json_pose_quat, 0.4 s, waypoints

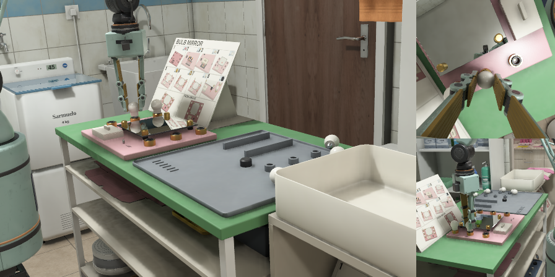R 514 24 84, 0 0 -100, -82 57 0, 37. Base. Camera -170 -1557 430, 50 82 -27, 84 -54 -7
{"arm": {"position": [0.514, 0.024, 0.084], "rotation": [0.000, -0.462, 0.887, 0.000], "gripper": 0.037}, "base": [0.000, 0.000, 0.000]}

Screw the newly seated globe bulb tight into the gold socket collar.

{"arm": {"position": [0.513, 0.024, 0.083], "rotation": [0.000, -0.140, 0.990, 0.000], "gripper": 0.029}}
